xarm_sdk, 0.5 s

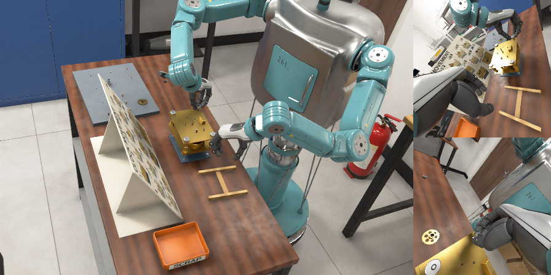R 434 -137 981, -5 1 -100, -99 -11 5, 10, tips 16 33 125, 23 59 125, 6 57 125. L 559 123 1031, 0 0 -100, -42 91 0, 33, tips 16 -23 124, 21 -71 126, 4 -71 126. Base. Camera 1267 646 1892, -55 -48 -68, -73 67 12
right.set_servo_cartesian([433.8, -137.0, 981.3, 177.0, 1.0, -84.0])
right.set_gripper_position(88)
right.move_thumb(15.8, 33.0, 124.7)
right.move_index(23.5, 58.6, 125.2)
right.move_middle(5.5, 57.5, 124.7)
left.set_servo_cartesian([558.6, 123.3, 1030.8, 179.9, -0.3, -155.3])
left.set_gripper_position(295)
left.move_thumb(15.6, -22.7, 124.4)
left.move_index(20.9, -71.0, 125.7)
left.move_middle(4.2, -71.1, 125.5)
base.move(0.0, 0.0, 0.0)

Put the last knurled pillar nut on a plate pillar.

right.set_servo_cartesian([433.5, -137.1, 978.3, 176.0, 0.7, -84.0])
right.set_gripper_position(0)
right.move_thumb(16.2, 41.5, 122.5)
right.move_index(22.9, 54.9, 123.8)
right.move_middle(5.5, 53.5, 123.6)
left.set_gripper_position(300)
left.move_thumb(15.4, -21.9, 124.6)
left.move_index(20.9, -71.1, 125.9)
left.move_middle(4.2, -71.3, 125.6)
